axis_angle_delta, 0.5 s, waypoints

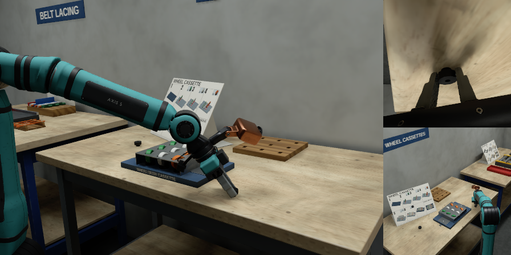R 626 -337 18, 46 -30 -84, 55 83 0, 29. Camera 89 -1094 420, 47 85 -23, 87 -49 -4

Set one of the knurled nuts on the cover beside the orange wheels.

position: 0.2 1.1 5.0; rotation: 0.01 0.01 1.00 7.6; gripper: 1.9
